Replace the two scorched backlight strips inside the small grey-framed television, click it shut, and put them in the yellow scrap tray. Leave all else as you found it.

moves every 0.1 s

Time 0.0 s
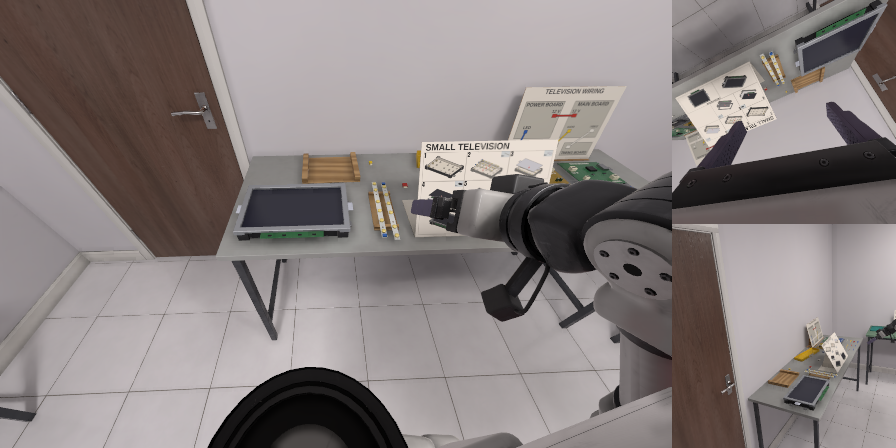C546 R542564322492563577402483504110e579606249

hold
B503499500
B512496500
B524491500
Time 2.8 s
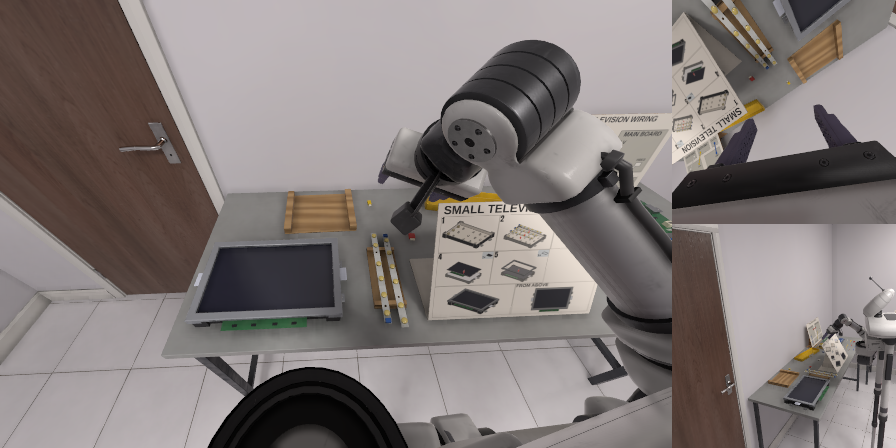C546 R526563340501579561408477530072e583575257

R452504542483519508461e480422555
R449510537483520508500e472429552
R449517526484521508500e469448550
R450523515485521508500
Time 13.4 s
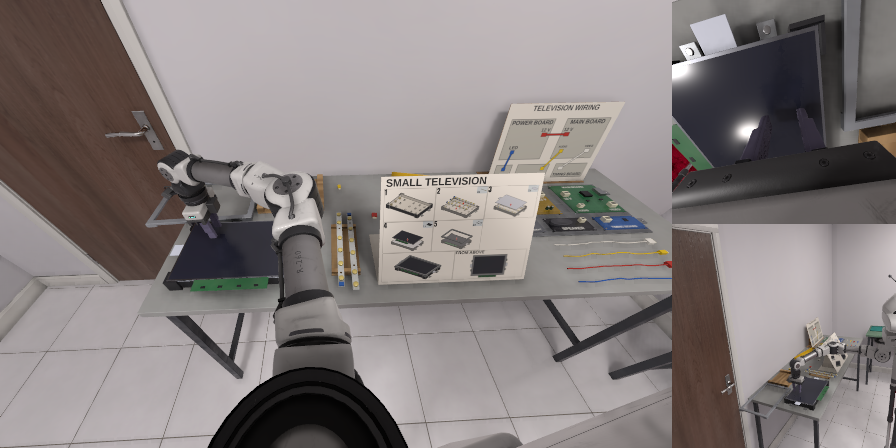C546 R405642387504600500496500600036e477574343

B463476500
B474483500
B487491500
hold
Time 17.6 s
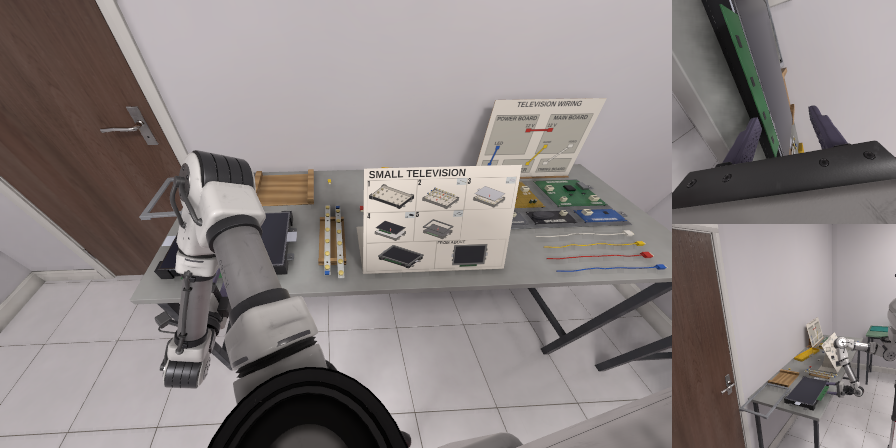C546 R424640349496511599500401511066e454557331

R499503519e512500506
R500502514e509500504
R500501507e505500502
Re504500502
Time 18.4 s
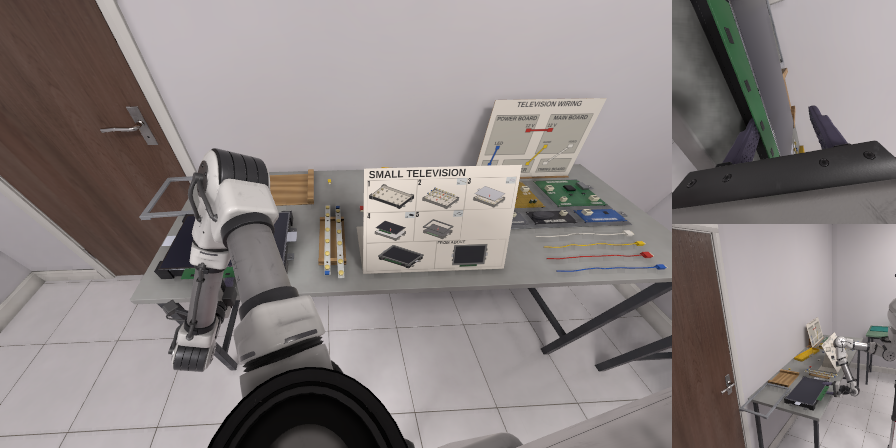C546 R424640355496511599500401511063e459558333

R500500500500500500460
R500500500500500500460
R500499500500500500466
hold
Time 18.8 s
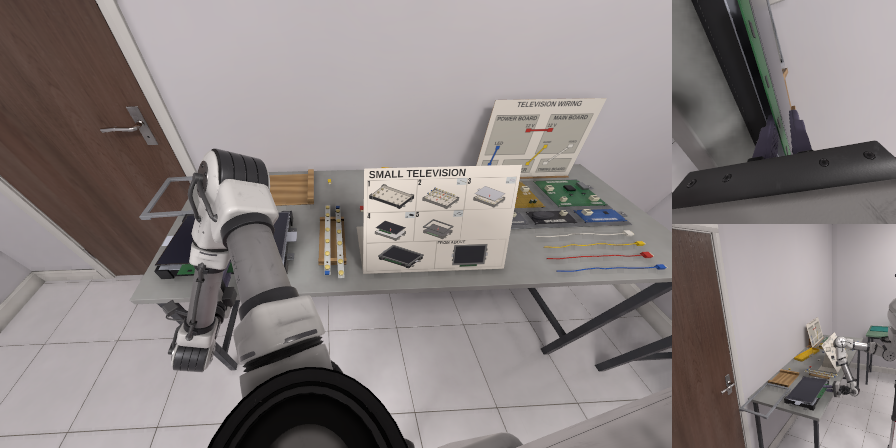C546 R424640355496511599500401511009e459558333

hold
hold
hold
R500494500e506498502
R500486501499500500500e518495506
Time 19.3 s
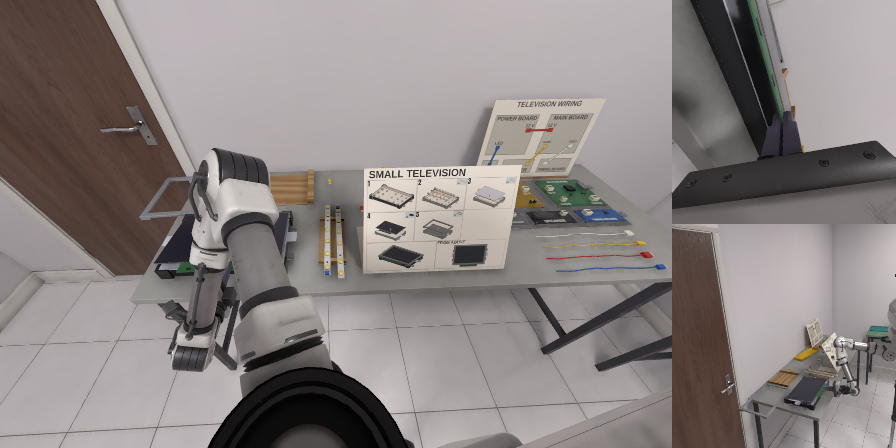C546 R424640355496512599500401512002e460557333

R500476501497500500500e532489509
R501469504496500500500e541486509
R507471514497500500500e547487508
R514476527498500500500e554493507
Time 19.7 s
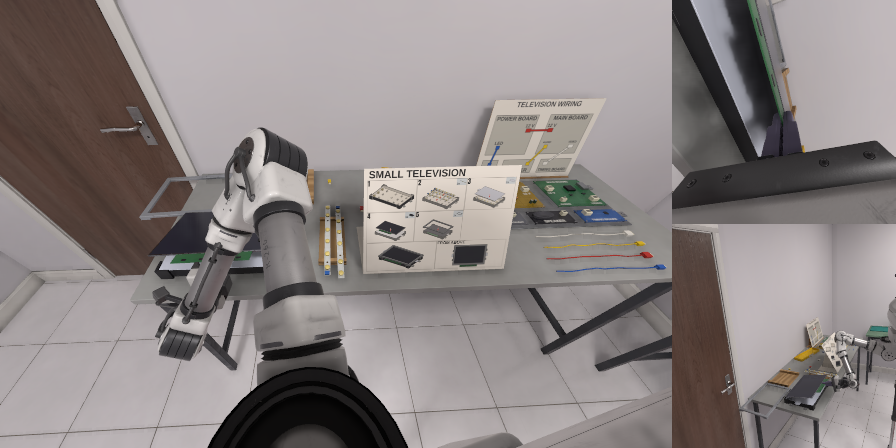C546 R425630357496521598498402521002e476552336

R524486542501500501500e566506509
R531494554503500501500e575519508
R536499561504500501500e579529503
R536500563e575531496
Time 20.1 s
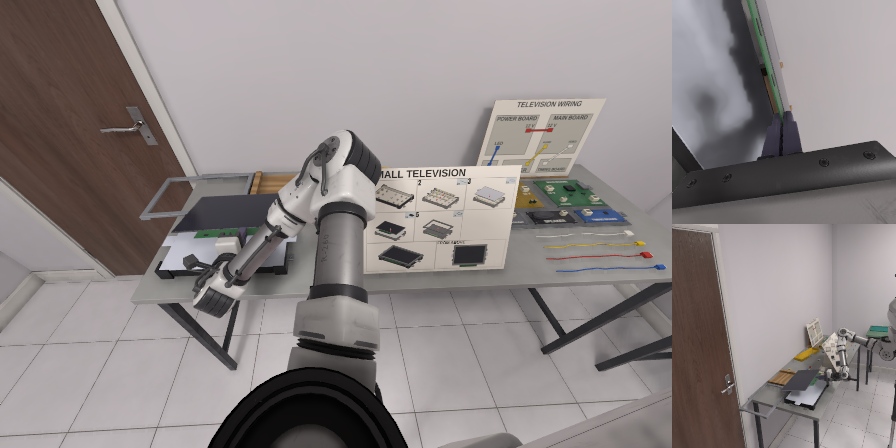C546 R436627377494521598498402521002e506556338

R537500562503500500500e558519491
R537501562504499500500e540508490
R537502562e535513490
R537504563503500501500e530515491
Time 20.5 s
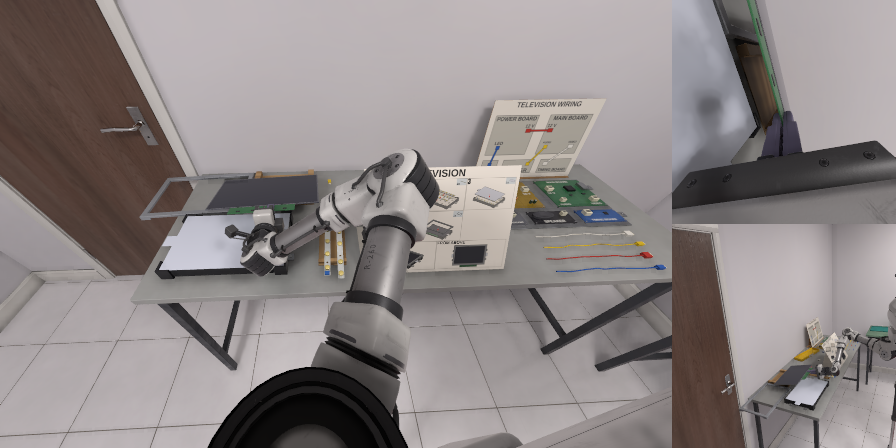C546 R451628402492519598498402519002e526561334

R537505562502500501500e521512493
R535504560e511506496
R531504552502500500500e506510499
R525506542e502512501
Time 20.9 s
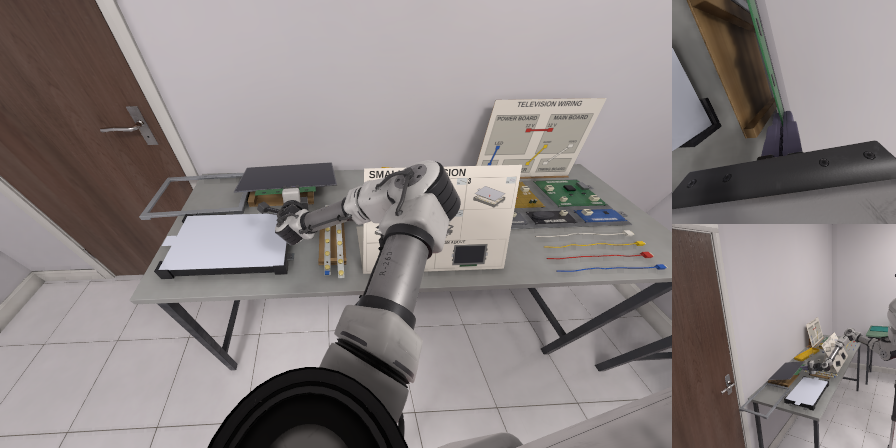C546 R466629426491519598498402519002e533564331

R515511526
R506515512502500501500e502522502
R500511503
hold
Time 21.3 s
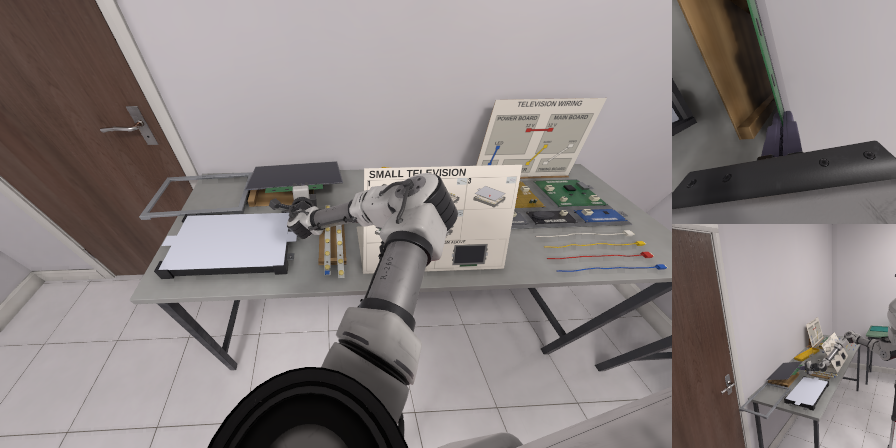C546 R470634433491519598498402519002e534570332

hold
hold
R499500500503500501500
R500502500
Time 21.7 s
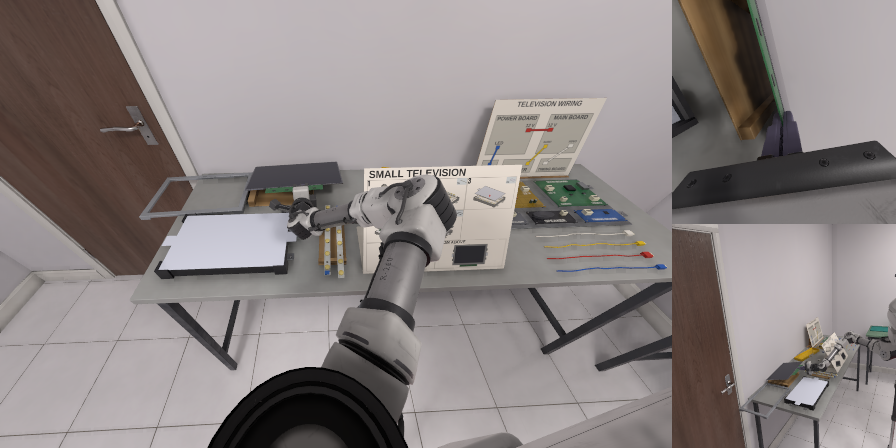C546 R470634433491518598498402518002e534570332

R500504499503500501500
R500503499503500501500
R500503500
R500503500
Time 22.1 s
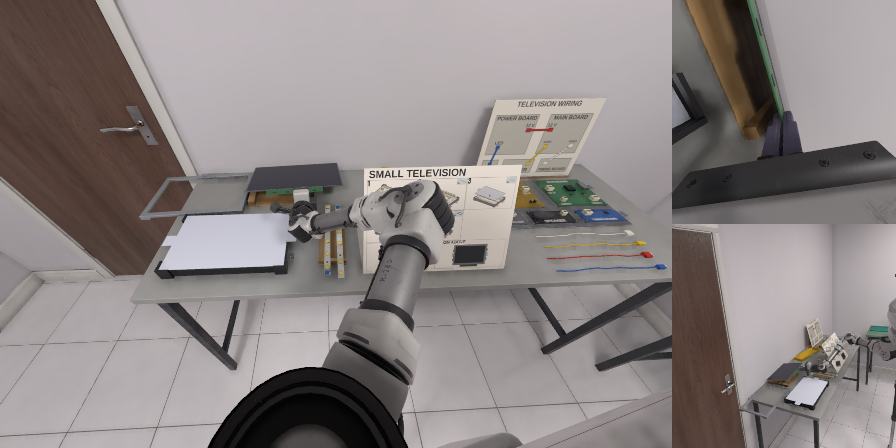C546 R470637433491517598499401517002e534573332

R500503499503500501500
R500503499
R500503500
R500503500
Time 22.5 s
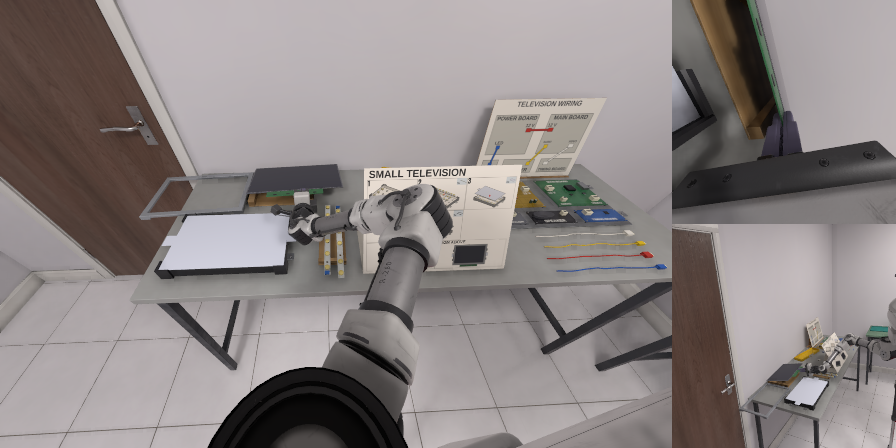C546 R470639432491516598499401516002e534575332

R499503499
R500504499503500500500
R500503499
hold
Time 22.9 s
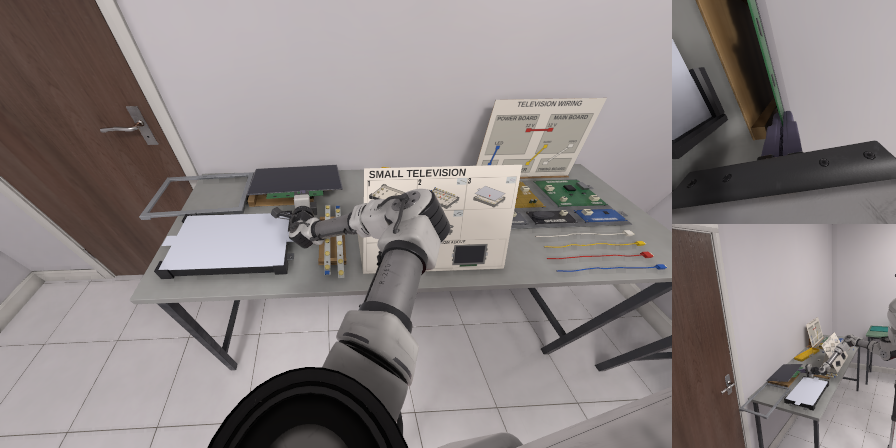C546 R470640432491514599499401514002e534578332

hold
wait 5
R500499500499500500540
R500499500499500500540
R500499500500500499540
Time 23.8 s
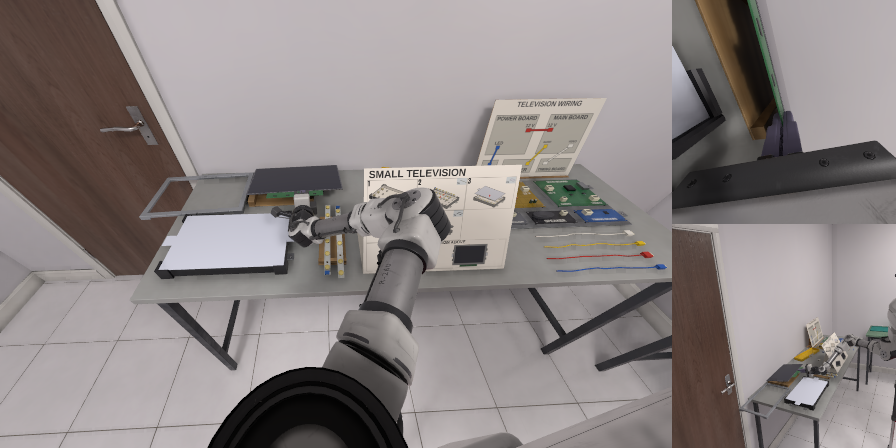C546 R470640432491515598499401515002e534577332

R500500500500500499540
R501500500500500500540
R500500500500500500540
R500500499500500500540
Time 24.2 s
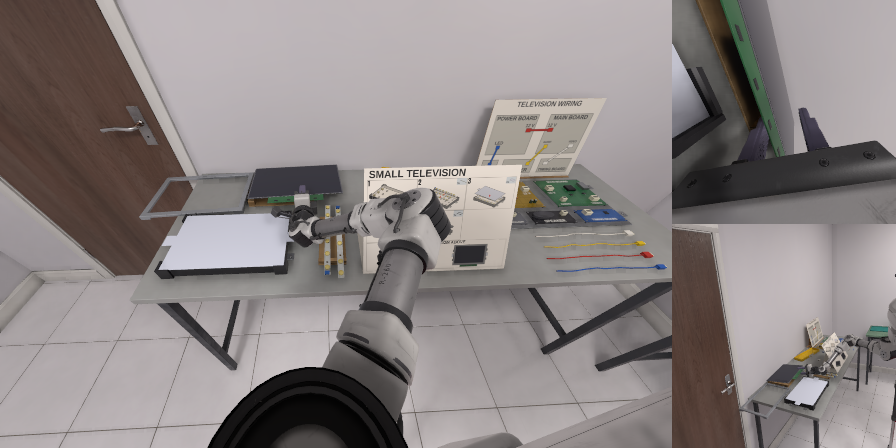C546 R470640432491515598499401515042e534577332

R500499499500500500540
R500499500500500500540
R500499500500500500535
hold
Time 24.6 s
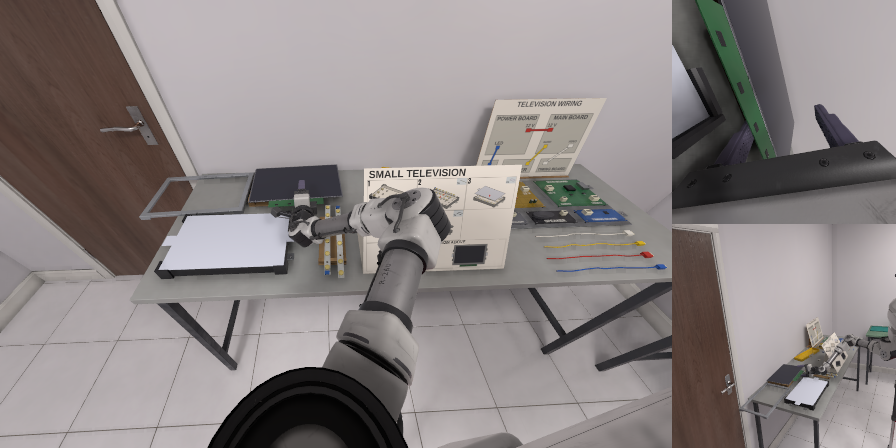C546 R470640432491515598499401515088e534577332

hold
hold
hold
R501499493
R502498481e507492496
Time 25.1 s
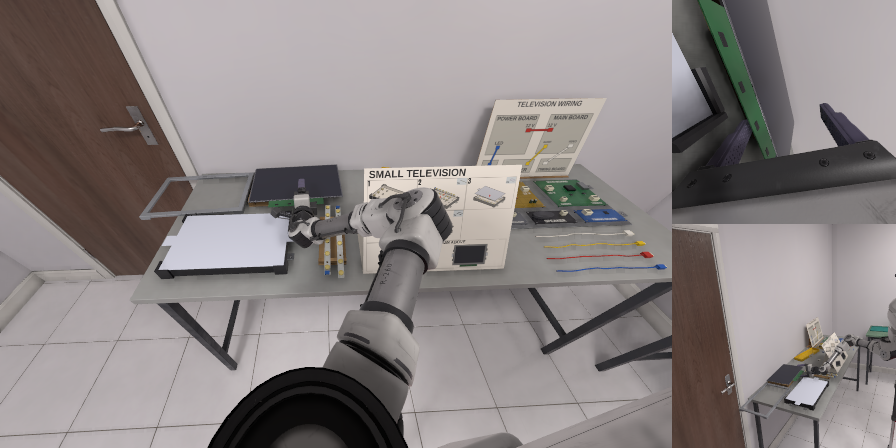C546 R470640430491516598499401516094e534577332

R503490472
R504480470
R502466473
R500456476498500500500e510460488
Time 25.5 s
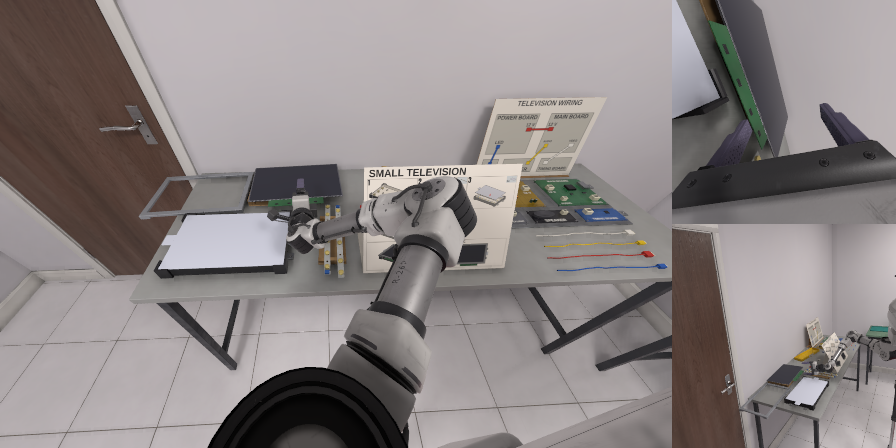C546 R471630419491516598499401516094e540569328

R491456474491500500464e510457486
R479466468481499500500e506459486
R467482461473499501500e502471490
R460494459468498501500e498484496
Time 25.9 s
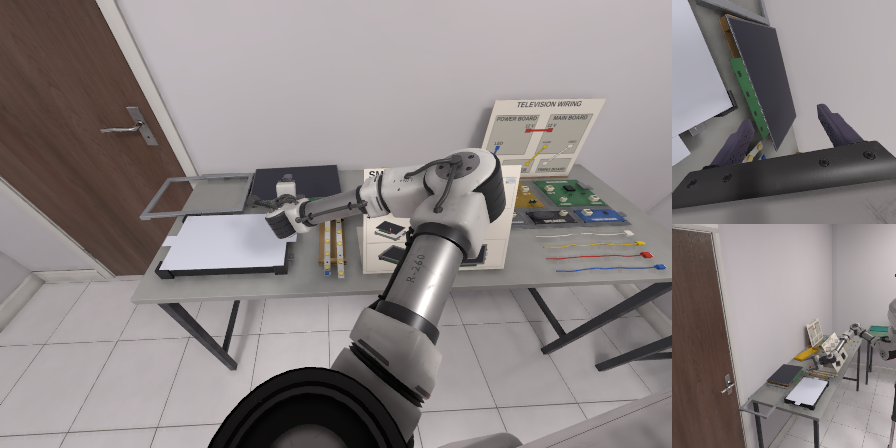C546 R462619405490542590500409542080e542554323

R456502458466498501500e492496504
R455504457465498500500e485503511
R453506454465498499500e475505517
R452508451466500496500e463503521
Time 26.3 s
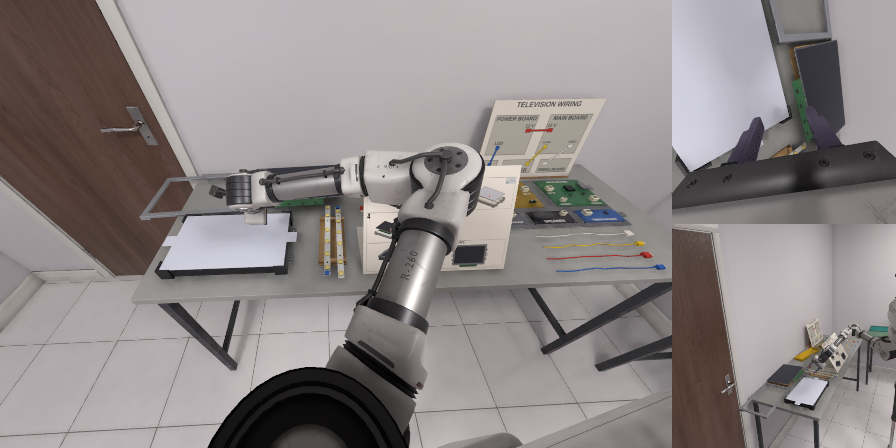C546 R443621388487579560498439579058e537554327

R454510452470501493500e452501523
R457512456475502491500e449500521
R461513460480502490500e445502519
R464516461483503487500e441504516
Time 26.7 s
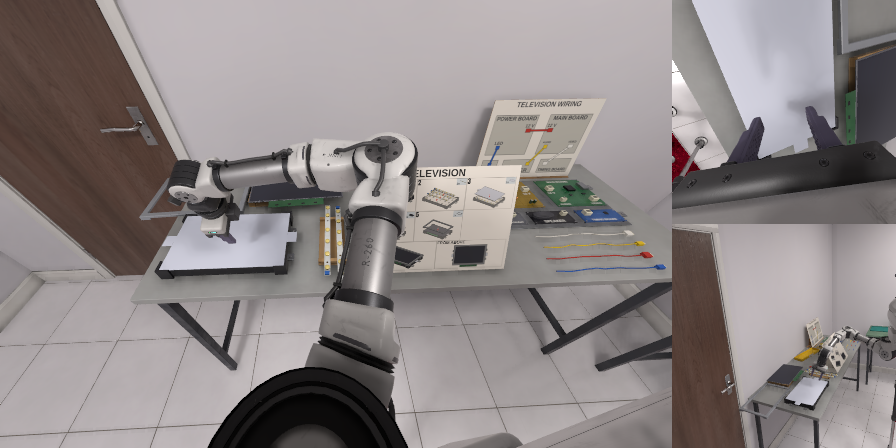C546 R426626370499595531495469595058e517554335

R465517462485503485500
R465518464488503484500
R466518464489503484500
R467518464490504483500e431512499
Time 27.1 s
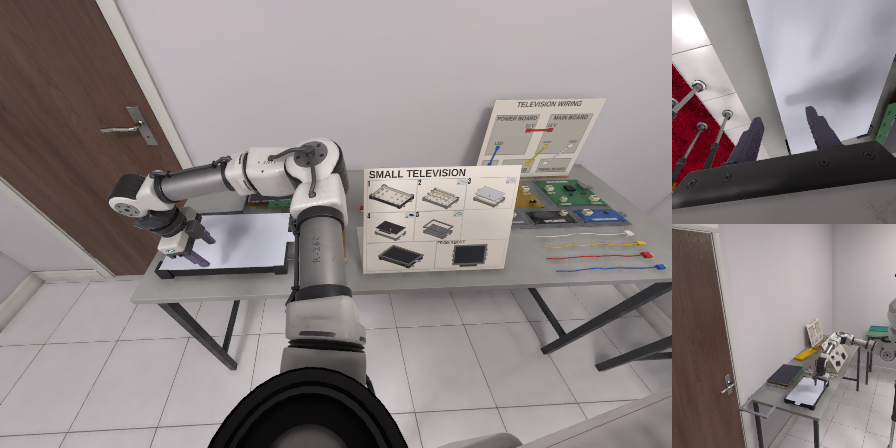C546 R412633355522597513495488599058e491558340

R470517467491503484500e436509494
R475512474493503488500e448507492
R484508483495502492500
R493504492
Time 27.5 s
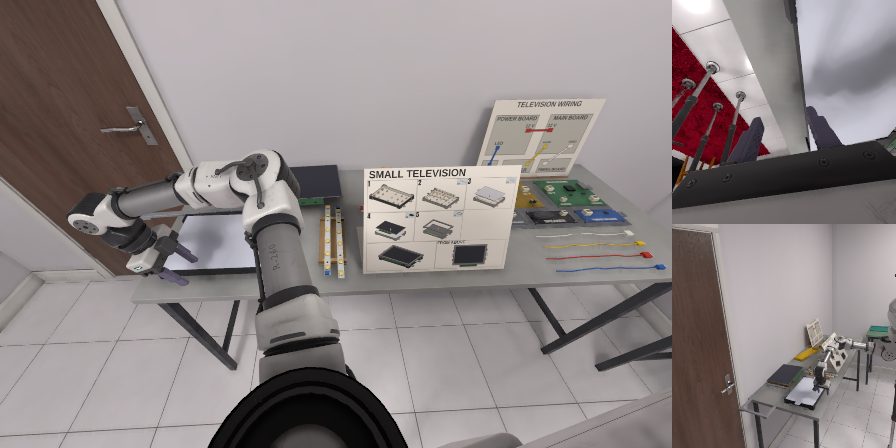C546 R403637346537593503497498600058e470562337

hold
hold
hold
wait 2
R500500501
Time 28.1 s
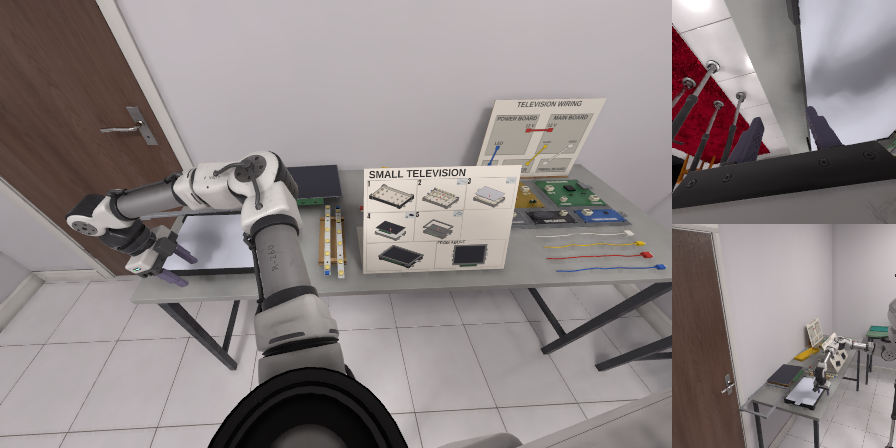C546 R403638346537593503497498600058e469562337

hold
hold
hold
B503502500
B511508500
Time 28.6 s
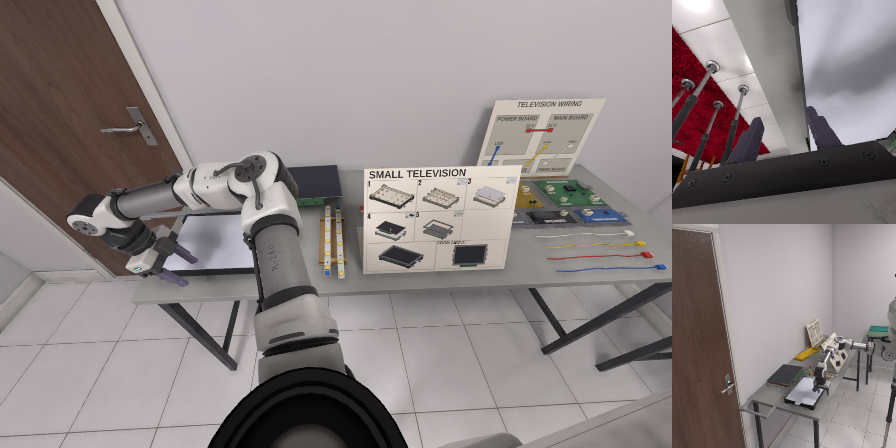C546 R403637346537593503497498600058e469563337

R499501501 B523516500
B535524500
B545530499
B551534499
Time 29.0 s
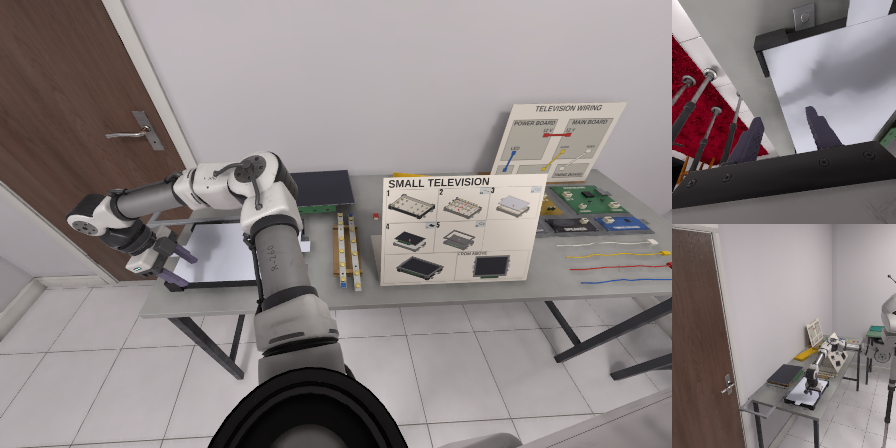C546 R403638346537593503497498600058e471563335

B554536499
B554536500
B550534500
B543529500
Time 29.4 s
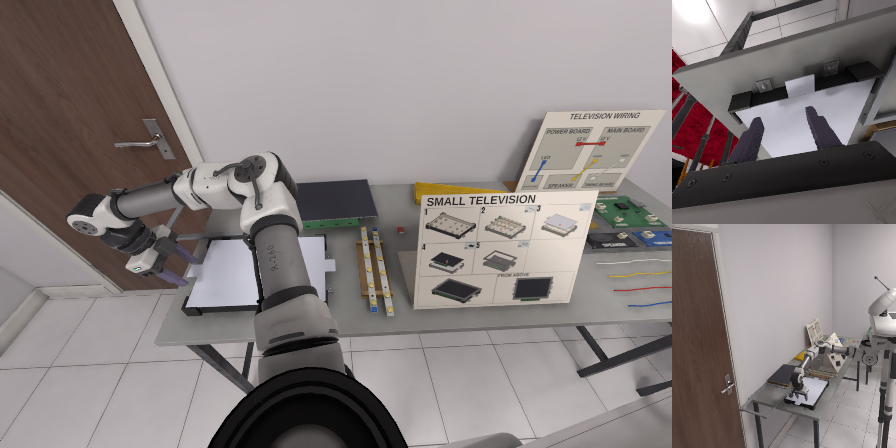C546 R403638346537593503497498600058e471563335

B533523499
B522515499
hold
hold
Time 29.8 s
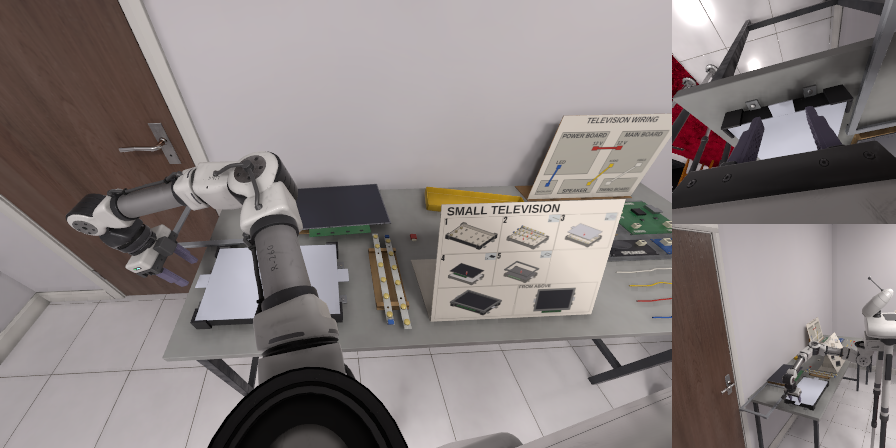C546 R403638346537593503497498600058e469563337

hold
hold
hold
hold
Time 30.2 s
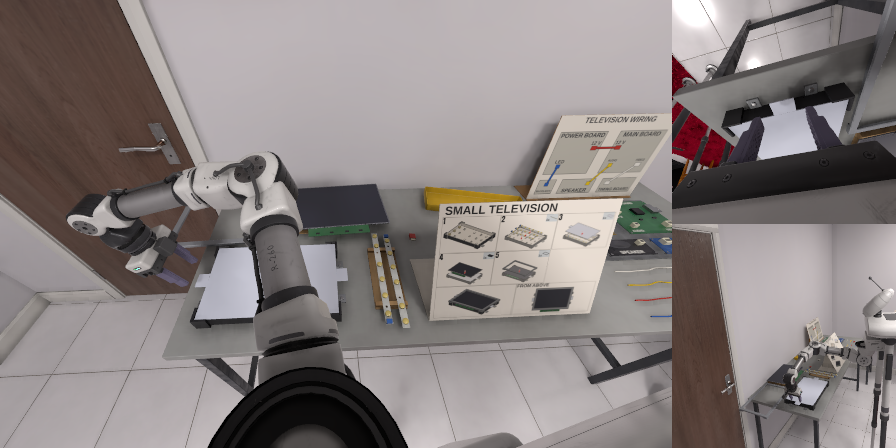C546 R403638346537593503497498600058e469563337

hold
R503510500
R507520501499500500500
R510526501498500499500
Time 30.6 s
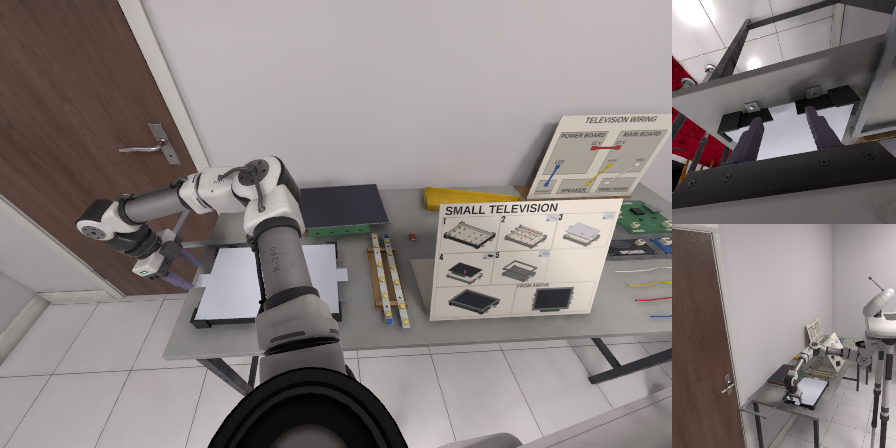C546 R405643346537593502497499600058e469565338

R509524501
R507519500499500500500
R505514500e502503501
R503507501e500499500
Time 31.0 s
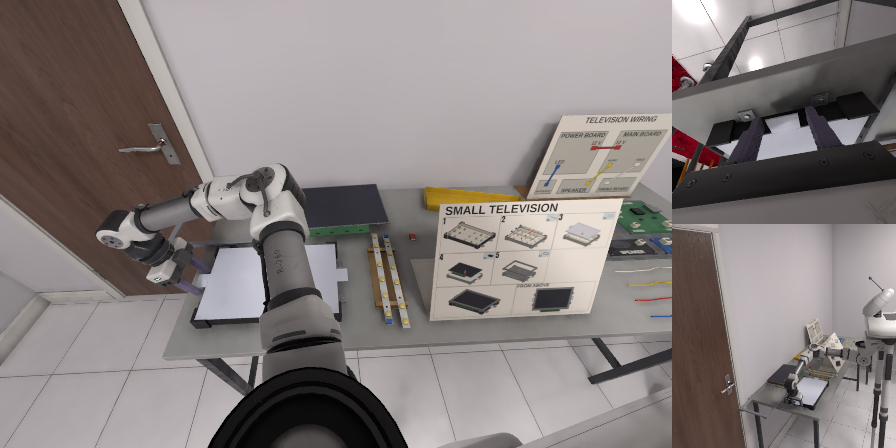C546 R408650346538593501497500600058e471569339

Re500499500
hold
R500500500500500500460
R500500500500500500460
R500500500500500500460
